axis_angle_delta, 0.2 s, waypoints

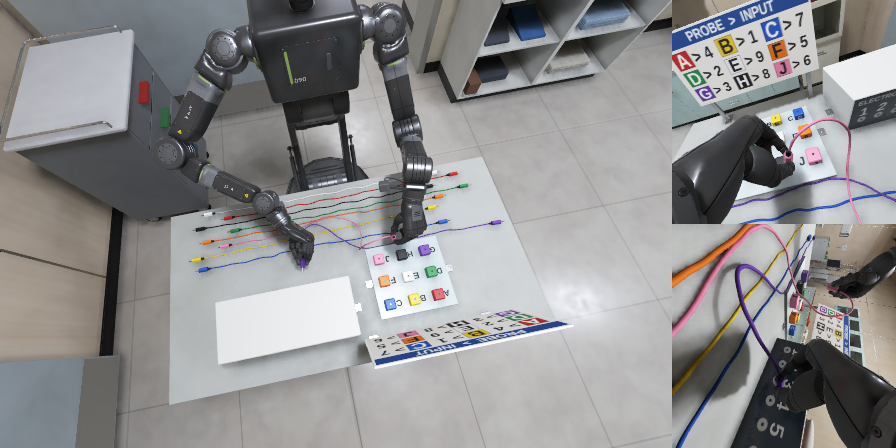R 547 -148 63, 82 -18 -54, 21 98 0, 2, tips 15 35 124, 16 59 126, 6 45 63, -10 42 56, -22 41 51. L 548 147 129, 6 -35 -94, -99 -15 -1, 2, tips 15 -35 124, 16 -60 125, 7 -45 63, -10 -43 57, -22 -42 51. Base. Camera 810 -48 1003, -36 3 -93, 19 98 -5

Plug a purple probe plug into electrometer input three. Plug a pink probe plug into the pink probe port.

right position: 1.9 1.3 -1.0; rotation: 0.00 0.05 1.00 8.3; gripper: 0.0; thumb: 0.1 1.4 -0.4; index: 0.2 -1.4 -0.5; middle: 0.0 -0.1 0.0; ring: 0.0 0.1 -0.1; little: 0.1 -0.1 0.1
left position: 2.2 -3.1 -2.4; rotation: -0.99 -0.11 0.12 8.5; gripper: 0.0; thumb: 0.1 -1.6 -0.6; index: 0.2 1.6 -0.6; middle: 0.0 0.0 -0.1; ring: 0.0 0.0 0.0; little: 0.0 0.0 -0.1
base: 0.0 0.0 0.0
